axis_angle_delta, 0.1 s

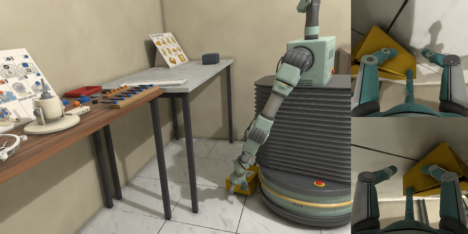R 386 -152 73, 31 32 -89, -12 95 29, 61, tips 0 -39 146, 33 19 147, -33 19 146. L 384 154 73, 32 -31 -90, 12 95 -29, 60, tips 0 38 147, 33 -19 147, -33 -19 147. Base. Camera -262 1522 1029, 58 -76 -30, -81 -58 -10

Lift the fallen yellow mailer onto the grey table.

right position: 0.1 1.0 1.6; rotation: 0.61 -0.23 -0.76 1.0; gripper: 6.9; thumb: 0.0 0.0 0.0; index: 0.1 1.3 -0.1; middle: -0.2 0.6 0.0
left position: 0.2 -1.1 1.6; rotation: -0.72 -0.07 0.69 1.2; gripper: 6.9; thumb: 0.0 0.0 0.0; index: 0.1 -1.4 0.0; middle: -0.2 -0.6 0.0
